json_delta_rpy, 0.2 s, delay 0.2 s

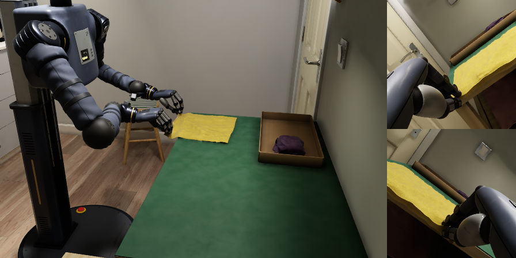R 418 16 817, 65 7 -75, 75 8 66, 0, tips 14 37 126, 21 48 125, 4 49 126, -13 47 122, -28 48 109. L 424 225 817, 64 -14 -75, -74 15 -66, 0, tips 16 -38 125, 22 -51 126, 4 -49 126, -13 -47 122, -27 -49 109. Base. Camera 664 -1241 1360, -11 91 -39, 99 12 1

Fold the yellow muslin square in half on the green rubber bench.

{"right": {"position": {"x": -8.7, "y": 16.2, "z": 0.4}}, "left": {"position": {"x": -9.1, "y": 16.5, "z": -0.5}}}
